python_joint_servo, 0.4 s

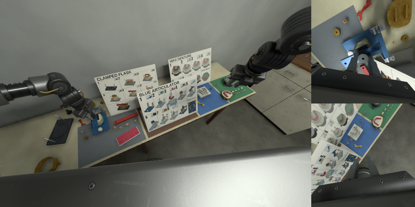R joints 130 62 -125 128 -78 -5 -4, 464 -435 342, 32 -14 -94, -40 -91 0, 26. L joints 86 51 -111 102 -67 -7 32, 475 377 117, 0 0 -100, 95 -31 0, 29. Torso joints 890. Base. Camera 121 -7 724, 56 -5 -83, -9 -100 0
right.servo_j([2.278, 1.076, -2.183, 2.233, -1.368, -0.089, -0.072])
right.gripper.move(0.026)
left.servo_j([1.502, 0.885, -1.932, 1.775, -1.171, -0.121, 0.553])
left.gripper.move(0.029)
torso.move(0.890)
base.move(0.000, 0.000, 0.000)

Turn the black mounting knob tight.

right.servo_j([2.274, 1.075, -2.184, 2.232, -1.366, -0.092, -0.072])
left.servo_j([1.534, 0.869, -2.002, 1.770, -1.127, -0.108, -0.161])
left.gripper.move(0.023)
torso.move(0.891)
